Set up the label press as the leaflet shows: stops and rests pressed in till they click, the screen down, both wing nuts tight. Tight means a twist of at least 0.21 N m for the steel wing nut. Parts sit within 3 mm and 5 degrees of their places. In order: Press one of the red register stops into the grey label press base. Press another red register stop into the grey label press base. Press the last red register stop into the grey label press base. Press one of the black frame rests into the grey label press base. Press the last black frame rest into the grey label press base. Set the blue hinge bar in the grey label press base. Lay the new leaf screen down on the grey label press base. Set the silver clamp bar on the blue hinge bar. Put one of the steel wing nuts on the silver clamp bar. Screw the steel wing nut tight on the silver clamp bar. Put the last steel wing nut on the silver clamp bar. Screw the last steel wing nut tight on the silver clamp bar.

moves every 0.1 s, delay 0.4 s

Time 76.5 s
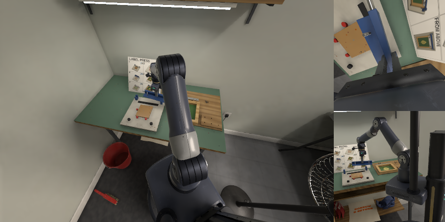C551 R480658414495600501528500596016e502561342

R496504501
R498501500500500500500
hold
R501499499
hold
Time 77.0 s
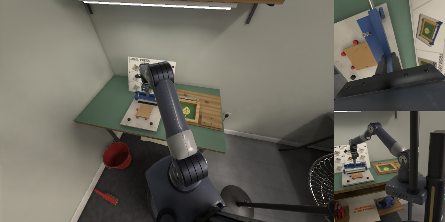C551 R465663417495600502523500597016e496568345

hold
hold
hold
hold
R502498499
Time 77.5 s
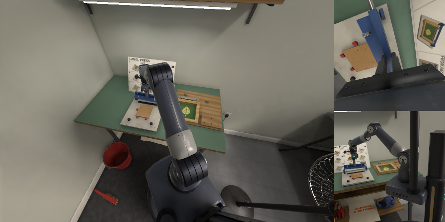C551 R465664418495600502523500597016e495568345

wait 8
R502500500
R504502499
R504505499501500501500
R502505499
R502503499500500500500
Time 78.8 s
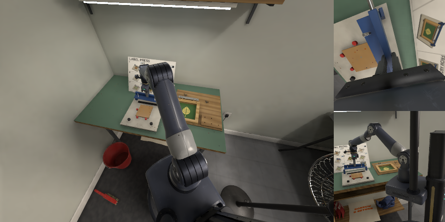C551 R465664418495600502523500597016e496568345

R503502499
R503505499
R502509499
R500512499499500498500
R500512499499500495500
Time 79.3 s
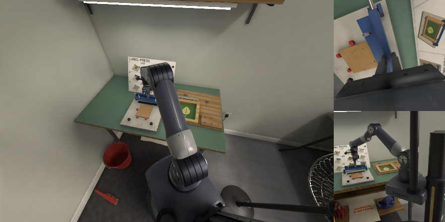C551 R467667418494600502523499597016e496569346

R500510500499500496500
R500507499500500498500
R500503499500500499500
R500502499500500500515
R500501500500500500512
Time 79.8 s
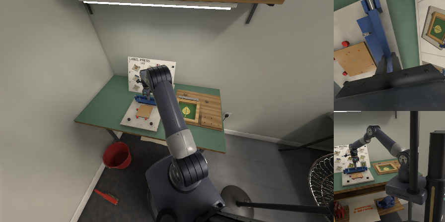C551 R467674418499600501523499597016e494574348

R501500499
hold
hold
hold
R501492500
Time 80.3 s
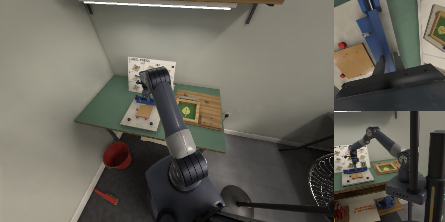C551 R466676418500600501523499597028e493575348

R501485499
R505480498500503500500
R510478496500507500500
R518482493500515500500
R526488490500524500500
R534494488500534501500
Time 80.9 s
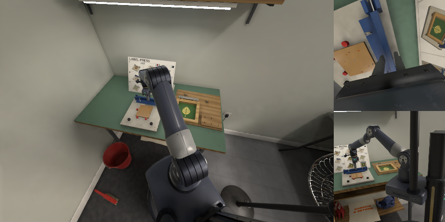C551 R467670417500600501524499597028e494572347

R540496486500542501505
R544498484499545500500
R545499483499546500506
R545500483500547500500
R545499483500546500506
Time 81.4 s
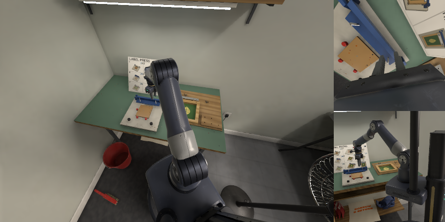C551 R482665412500600501569499572029e503561342

R541499485499540501500
R536499486499533501500
R529500489499521500500
R522499491500511499500
R516501494
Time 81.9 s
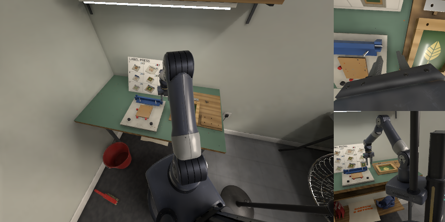C551 R506665403499600500600501496041e515553337

R514503495500501500504
R514510494
R515516494
R512515496500499499497
R507511497
